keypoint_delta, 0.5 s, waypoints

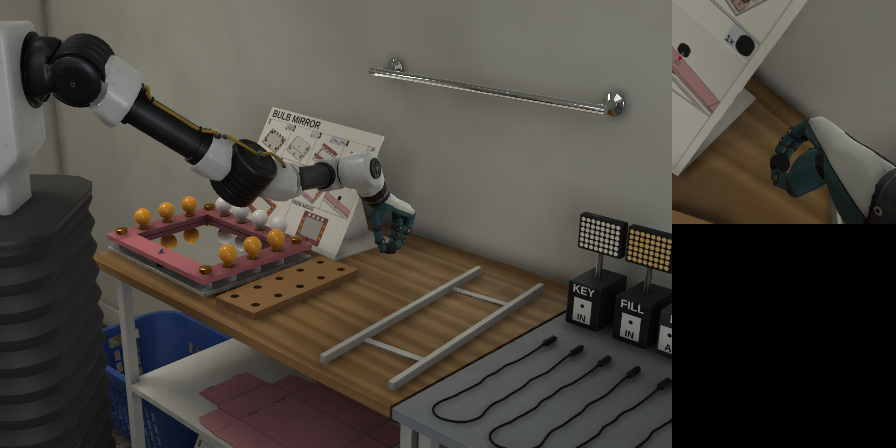R 113 725 1901, 0 100 0, 73 0 69, 23, tips 15 26 124, 24 63 125, 6 65 125, -10 43 56, -22 41 51. Base. Camera 779, 0 34 94, 100 1 0

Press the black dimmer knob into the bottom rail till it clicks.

R429434498512499509485499491t501517495i498492497m500491497r500500500l500500500 B500500500
